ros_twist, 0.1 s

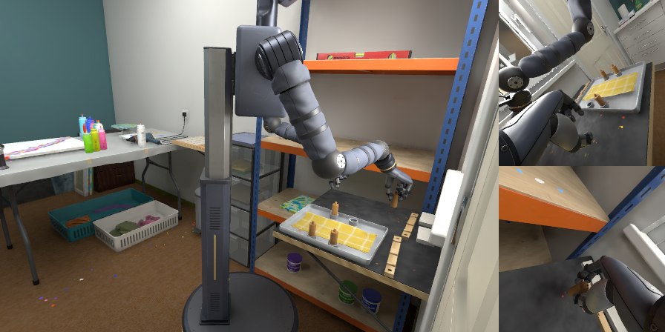R 587 -55 72, 4 0 -100, 100 -1 4, 14, tips 15 31 124, 24 60 125, 6 60 125, -10 40 58, -21 40 53. L 367 15 90, 1 -44 -90, -4 90 -44, 21, tips 15 -22 124, 15 -72 125, 7 -43 74, -10 -40 66, -21 -39 60. Base. Camera -49 -1012 482, 6 95 -29, 100 -5 4

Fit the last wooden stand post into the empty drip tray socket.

right_twist: {linear: {x: -0.210, y: -0.099, z: 0.011}, angular: {x: 0.00, y: 0.00, z: 0.00}}
right_gripper: {position: 0.000}
right_thumb: {thumb_x: 0.000, thumb_y: 0.000, thumb_z: 0.000}
right_index: {index_x: 0.000, index_y: 0.000, index_z: 0.000}
right_middle: {middle_x: 0.000, middle_y: 0.000, middle_z: 0.000}
right_ring: {ring_x: 0.000, ring_y: 0.000, ring_z: 0.000}
right_little: {little_x: -0.004, little_y: 0.011, little_z: -0.017}
left_twist: {linear: {x: 0.000, y: 0.000, z: 0.000}, angular: {x: 0.00, y: 0.00, z: 0.00}}
left_gripper: {position: 0.021}
left_thumb: {thumb_x: 0.000, thumb_y: 0.000, thumb_z: 0.000}
left_index: {index_x: 0.000, index_y: 0.000, index_z: 0.000}
left_middle: {middle_x: 0.000, middle_y: 0.000, middle_z: 0.000}
left_ring: {ring_x: 0.000, ring_y: 0.000, ring_z: 0.000}
left_little: {little_x: 0.000, little_y: 0.000, little_z: 0.000}
cmd_vel: {linear: {x: 0.000, y: 0.000}, angular: {z: 0.00}}
